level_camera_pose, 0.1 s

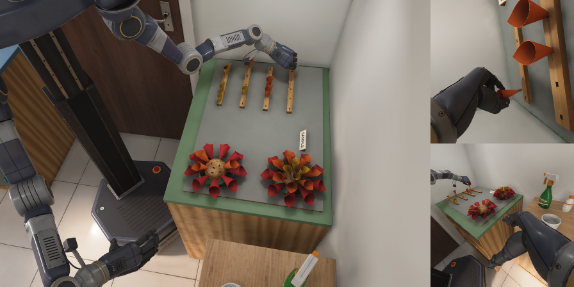R -273 892 290, -4 72 69, 98 -10 16, 96, tips 15 -12 123, 21 106 124, 4 106 125, -13 107 122, -28 104 102. L 292 972 1074, 61 66 43, -56 -3 83, 9, tips 15 -30 124, 15 -63 125, 7 -44 67, -9 -40 59, -21 -39 54. Base. Camera 1066, -4 83 56, 100 5 0
R432723323496572569598490516096t500500500i500500500m500500500r500500500l500500500 L573743518561566543444497583009t500500500i500500500m500500500r500500500l500500500 B500500500

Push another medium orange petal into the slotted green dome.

R432723322496572570598490516096 L567741508561569540449495586000t501492498i501507498m500500498r500499498l500499499
